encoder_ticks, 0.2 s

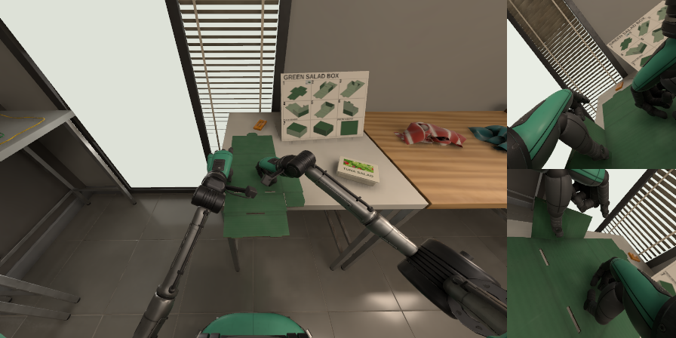R joints 41 27 -46 94 36 -55 10, 560 -42 858, 13 8 -99, 81 56 15, 0, tips 17 36 105, 18 58 108, 6 44 74, -10 40 67, -22 39 60. L joints 6 1 -20 111 -28 -37 28, 571 82 931, 67 -3 -74, -74 3 -67, 67, tips 15 9 123, 15 -103 124, 6 -43 75, -10 -40 66, -22 -39 60. Torso joints 281. Base. Head 0 39. Camera 120 -1 1340, 72 0 -69, 0 -100 0
2509,2360,1524,3118,2460,1417,2162,0,17,36,105,18,58,108,6,44,74,-10,40,67,-22,39,60,2121,2061,1822,3310,1731,1624,2367,67,15,9,123,15,-103,124,6,-43,75,-10,-40,66,-22,-39,60,281,0,0,2048,2047,2491

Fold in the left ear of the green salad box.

2497,2355,1518,3100,2452,1439,2159,8,20,28,111,19,59,108,6,44,75,-10,40,67,-21,40,60,2146,2085,1781,3328,1715,1572,2407,66,14,7,123,15,-106,124,6,-44,74,-10,-40,66,-21,-39,60,281,0,0,2048,2048,2491
